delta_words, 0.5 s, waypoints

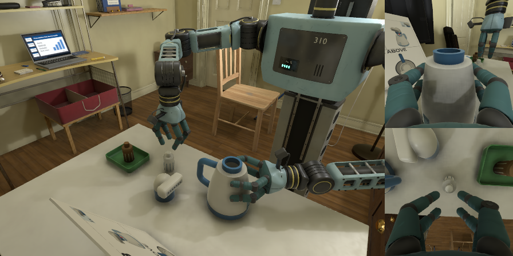R -63 415 600, 0 100 0, -84 0 54, 31, tips 18 -24 131, 19 24 131, -19 23 131, -19 -24 131. L 108 421 443, -100 0 0, 0 0 100, 69, tips 18 42 131, 19 -43 131, -19 -56 131, -19 56 131. Base. Camera 522, 0 52 85, 100 -1 0

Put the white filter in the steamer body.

R left 2 down 33 near 1 tipaway 0 close 12t500503499i500496499m500497499r500503499 L left 2 near 1 tipaway 0 close 15t500473496i498542490m498539498r499464499 B500500500
